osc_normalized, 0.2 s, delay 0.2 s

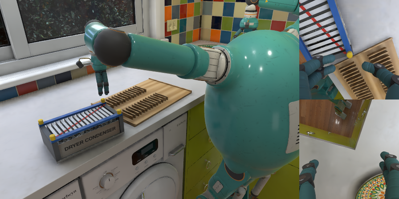R 311 -348 201, 1 1 -100, 84 54 1, 126, tips 0 -75 146, 12 74 147, -12 74 147. L 323 488 145, -1 1 -100, 97 -25 -1, 52, tips 0 34 135, 12 -35 138, -12 -35 138. Base. Camera -514 767 525, 77 -46 -45, -52 -85 -3

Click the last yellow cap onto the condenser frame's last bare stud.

[0.000, 0.000, 0.000, 0.000, 0.000, 0.000, -1.00, 0.000, 0.000, 0.000, 0.000, 0.000, 0.000, 0.000, 0.000, 0.000, -0.112, -0.090, 0.147, 0.000, 0.000, 0.000, -1.00, 0.000, 0.084, -0.001, 0.000, -0.067, 0.003, 0.000, -0.073, 0.003, 0.000, 0.000, 0.000]
